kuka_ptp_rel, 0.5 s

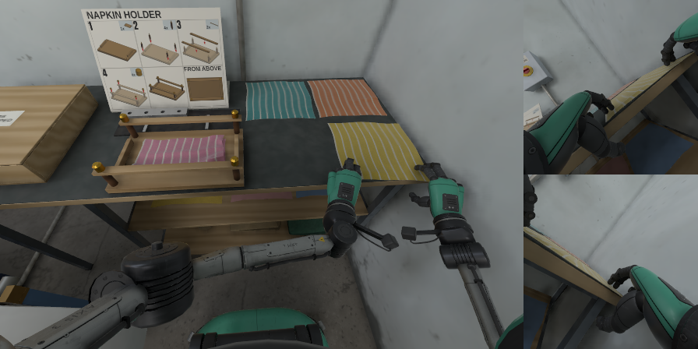R joints -19 17 25 102 -16 9 42, 462 -481 -18, 77 -20 -61, 59 -15 79, 65, tips 15 6 124, 23 87 126, 6 87 125, -10 40 66, -21 39 59. L joints 45 -10 -87 69 -47 -58 93, 475 -271 -14, 64 -27 -72, -66 27 -70, 66, tips 15 -6 125, 24 -87 126, 6 -87 126, -10 -40 66, -22 -39 59. Torso joints 226. Base. Head -4 44. Camera 144 -6 468, 61 -5 -79, -7 -100 1

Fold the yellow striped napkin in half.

R: PTP_REL {A1 -0.05, A2 -0.49, A3 0.09, A4 -0.51, A5 -0.06, A6 0.76, A7 -0.32}
L: PTP_REL {A1 -0.69, A2 -0.15, A3 -0.41, A4 -0.48, A5 -0.89, A6 -0.15, A7 0.68}
L: GRIP(66.4)
